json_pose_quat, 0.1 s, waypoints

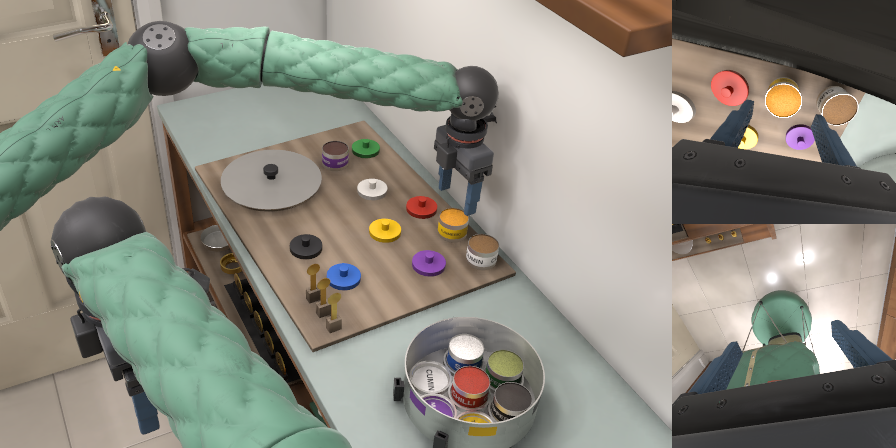R 348 -100 261, 0 0 -100, 0 -100 0, 110. L 1001 198 100, -1 0 -100, 0 -100 0, 72. Base. Camera 283 -725 975, 35 69 -63, 89 -45 1
{"right": {"position": [0.348, -0.100, 0.261], "rotation": [0.000, 1.000, 0.000, -0.001], "gripper": 0.110}, "left": {"position": [1.001, 0.198, 0.100], "rotation": [0.001, 1.000, 0.001, -0.003], "gripper": 0.072}, "base": [0.000, 0.000, 0.000]}

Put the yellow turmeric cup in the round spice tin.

{"right": {"rotation": [0.001, 1.000, 0.000, -0.001]}, "left": {"position": [1.001, 0.198, 0.055]}}
